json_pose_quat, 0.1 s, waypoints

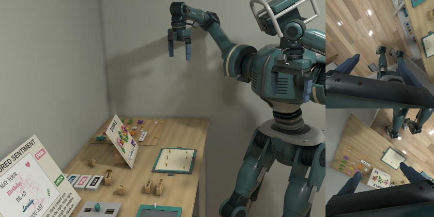R 267 -393 444, 0 0 -100, 0 100 0, 110. L 318 239 408, 0 0 -100, 0 -100 0, 110. Base. Camera 1362 958 790, -56 -76 -33, -80 60 -4
{"right": {"position": [0.267, -0.393, 0.444], "rotation": [0.000, 0.000, -1.000, 0.000], "gripper": 0.110}, "left": {"position": [0.318, 0.239, 0.408], "rotation": [0.001, 1.000, 0.001, 0.001], "gripper": 0.110}, "base": [0.000, 0.000, 0.000]}

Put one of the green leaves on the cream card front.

{"right": {"position": [0.267, -0.392, 0.444]}, "left": {"position": [0.319, 0.239, 0.408], "rotation": [0.000, 1.000, 0.001, 0.000]}, "base": [0.035, -0.077, 0.144]}
